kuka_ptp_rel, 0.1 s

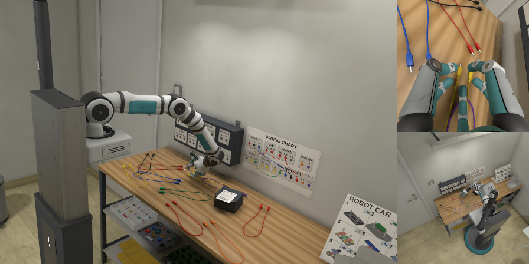R joints 13 86 58 -120 -62 150, 697 50 827, 9 76 -64, 92 -32 -24, 43, tips 0 -30 146, 28 -9 147, 17 24 146, -17 24 146, -28 -9 147. Torso joints 837. Base. Camera -531 -1158 1688, 67 66 -34, 72 -69 9

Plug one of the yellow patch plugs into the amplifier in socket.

PTP_REL {A1 -0.75, A2 1.62, A3 -2.09, A4 0.06, A5 0.02, A6 0.70}
GRIP(43.2)
